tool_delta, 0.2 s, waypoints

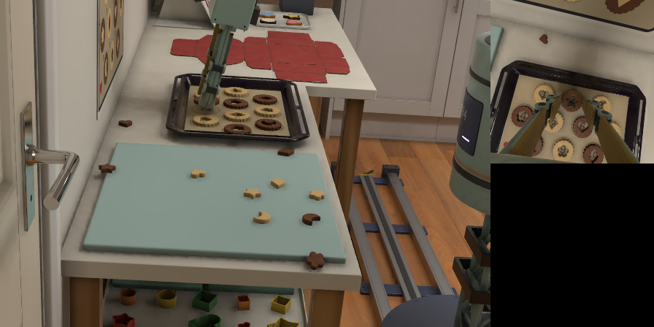R -42 551 1707, -20 98 2, -9 -3 100, 55. Camera 1399, 3 39 92, 100 -7 0

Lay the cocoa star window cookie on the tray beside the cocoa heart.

R500503503500500500499
